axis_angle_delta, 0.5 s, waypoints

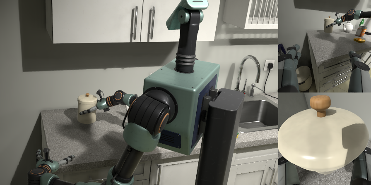R 721 -424 100, 87 12 -47, 13 -99 -1, 97, tips 0 -58 146, 12 55 147, -12 56 147. L 569 53 101, 38 -91 -18, -92 -38 0, 126, tips 0 74 146, 12 -73 147, -12 -73 147. Camera -265 1072 950, 38 -84 -38, -90 -43 7

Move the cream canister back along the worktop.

right position: 1.1 -4.1 -3.4; rotation: -0.06 0.02 -1.00 7.3; gripper: 8.2; thumb: 0.0 3.4 -0.2; index: 0.0 -3.1 -0.2; middle: 0.0 -3.2 -0.2
left position: 0.0 0.0 0.0; thumb: 0.0 0.0 0.0; index: 0.0 0.0 0.0; middle: 0.0 0.0 0.0
